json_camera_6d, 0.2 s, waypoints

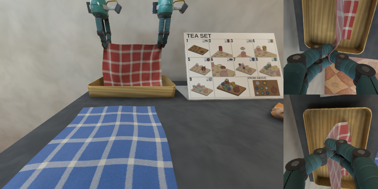R 86 -226 417, -1 85 52, 1 52 -85, 0, tips 0 -3 144, 12 -1 147, -12 5 147. L -161 -227 418, 0 85 52, 1 52 -85, 0, tips 0 5 146, 12 -5 148, -12 -3 147. Base. Head 0 23. Camera 974, 0 -92 -39
{"right": {"position": [0.086, -0.226, 0.417], "rotation": [1.000, 0.003, 0.011, 0.008, 0.523, -0.853], "gripper": 0.000, "thumb": [0.000, -0.003, 0.144], "index": [0.012, -0.001, 0.147], "middle": [-0.012, 0.005, 0.147]}, "left": {"position": [-0.161, -0.227, 0.418], "rotation": [1.000, -0.003, 0.010, 0.011, 0.519, -0.854], "gripper": 0.000, "thumb": [0.000, 0.005, 0.146], "index": [0.012, -0.005, 0.148], "middle": [-0.012, -0.003, 0.147]}, "base": [0.000, 0.000, 0.000], "head": [0.000, 0.399]}

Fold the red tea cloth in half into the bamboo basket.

{"right": {"position": [0.085, -0.220, 0.430], "rotation": [1.000, 0.002, 0.011, 0.008, 0.552, -0.834], "gripper": 0.000, "thumb": [0.000, 0.007, 0.140], "index": [0.012, -0.009, 0.142], "middle": [-0.012, -0.006, 0.143]}, "left": {"position": [-0.161, -0.222, 0.431], "rotation": [1.000, -0.004, 0.010, 0.010, 0.556, -0.831], "gripper": 0.000, "thumb": [0.000, -0.008, 0.140], "index": [0.012, 0.007, 0.142], "middle": [-0.012, 0.007, 0.142]}, "base": [0.000, 0.000, 0.001], "head": [0.000, 0.400]}
